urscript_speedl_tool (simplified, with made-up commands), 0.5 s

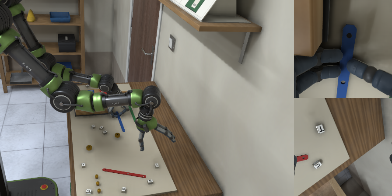R 122 791 964, 49 87 -1, 87 -49 -2, 126, tips 0 -75 146, 12 74 147, -12 74 147. L -80 944 1366, 0 100 0, 96 0 30, 6, tips 0 13 128, 12 -9 131, -12 -9 130. Base. Camera 957, 5 51 86, 100 -10 0

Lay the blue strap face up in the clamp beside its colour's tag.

right: speedl(in_tool([0.000, 0.000, 0.000, 0.00, 0.00, 0.00]), a=5)
right: rq_move(0)
right: set_thumb([0.000, 0.000, 0.000])
right: set_index([0.000, 0.000, 0.000])
right: set_middle([0.000, 0.000, 0.000])
left: speedl(in_tool([0.025, -0.035, -0.146, 0.00, 0.00, 0.02]), a=5)
left: rq_move(255)
left: set_thumb([0.000, 0.000, 0.000])
left: set_index([0.000, 0.002, 0.001])
left: set_middle([0.000, 0.002, -0.001])
set_base([0.000, 0.000, 0.000])
